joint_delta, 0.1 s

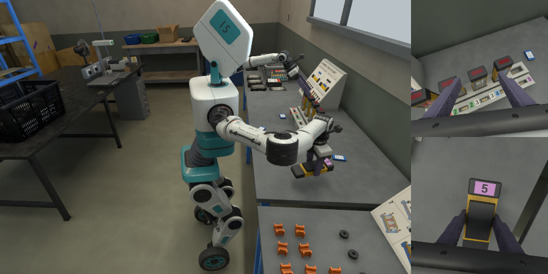R joints 118 68 -120 113 -82 72 41, 442 -306 912, 13 13 -98, 1 -99 -13, 58. L joints 101 47 -85 85 -88 63 12, 651 188 1074, 55 -36 -75, -49 -87 6, 85. Torso joints 326. Base. Camera -91 -1031 1595, 7 85 -53, 99 -12 -6

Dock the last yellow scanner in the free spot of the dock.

R492548542516542438307490 L473512532554560458423500 B500500500
